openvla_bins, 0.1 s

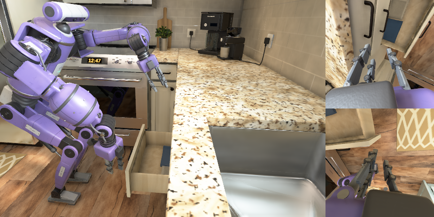R -221 260 897, -3 79 62, -44 54 -72, 25. L -19 -123 1080, 43 80 43, -85 52 -12, 44. Camera 1198, 2 -91 -41

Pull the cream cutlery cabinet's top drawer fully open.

125 144 137 130 125 119 50 135 136 122 132 143 130 69
